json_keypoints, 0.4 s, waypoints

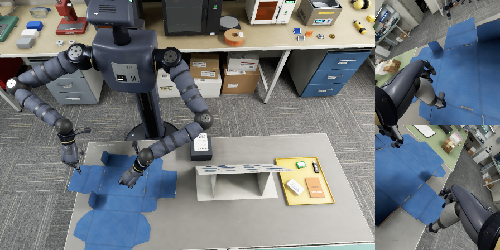R 484 -220 115, -5 0 -100, 98 17 -5, 63, tips 15 -6 124, 15 100 125, 6 44 74, -10 40 66, -22 39 60. L 549 54 84, -2 0 -100, -57 82 1, 34, tips 16 -12 114, 16 -79 112, 6 -44 74, -10 -40 66, -21 -39 59. Base. Camera 934 361 1186, -56 -4 -83, -7 100 0
{"right": {"points": [490.4, -220.2, 234.7, 443.5, -227.0, 116.9, 525.5, -213.1, 112.9], "thumb": [14.5, -6.3, 124.2], "index": [15.3, 100.2, 124.9], "middle": [6.1, 43.7, 74.1], "ring": [-9.9, 40.0, 65.8], "little": [-21.7, 39.3, 59.7]}, "left": {"points": [551.3, 53.9, 203.7, 533.5, 76.6, 84.1, 564.2, 32.0, 83.4], "thumb": [15.6, -12.4, 113.8], "index": [15.6, -79.4, 112.2], "middle": [6.1, -43.6, 74.0], "ring": [-10.1, -40.2, 65.8], "little": [-21.4, -38.9, 59.3]}, "base": [0.0, 0.0, 0.000]}

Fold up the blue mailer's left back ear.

{"right": {"points": [519.9, -178.5, 237.7, 484.1, -202.7, 118.0, 554.1, -154.5, 117.5], "thumb": [14.7, -7.6, 124.0], "index": [15.2, 101.2, 124.9], "middle": [6.1, 43.7, 74.2], "ring": [-9.9, 40.0, 66.2], "little": [-21.5, 39.3, 59.8]}, "left": {"points": [570.3, 86.0, 200.4, 545.8, 101.8, 81.5, 584.9, 72.3, 79.6], "thumb": [15.8, -15.4, 108.1], "index": [15.9, -77.3, 107.1], "middle": [6.1, -43.6, 74.1], "ring": [-10.1, -40.2, 65.9], "little": [-20.9, -38.9, 58.7]}, "base": [0.1, 0.0, 0.001]}
